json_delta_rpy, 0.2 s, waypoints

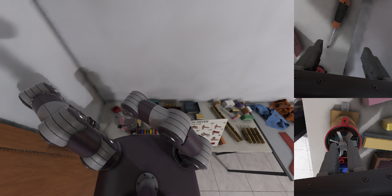R 247 107 909, 0 1 -100, 96 26 0, 20. L 258 428 948, 0 0 -100, 0 100 0, 78. Base. Head 0 56. Camera 13 3 1738, 56 0 -83, 0 -100 0

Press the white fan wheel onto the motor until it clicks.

{"right": {"position": {"x": -0.3, "y": -0.2, "z": 2.2}, "rotation": {"roll": -0.5, "pitch": -0.8, "yaw": -0.3}}, "left": {"position": {"x": 0.1, "y": 0.4, "z": -0.2}, "rotation": {"roll": 0.2, "pitch": 0.4, "yaw": 0.0}}, "base": {"forward": 0.0, "left": 0.8, "turn_left": 0.0}, "head": {"pan": -0.2, "tilt": -0.1}}
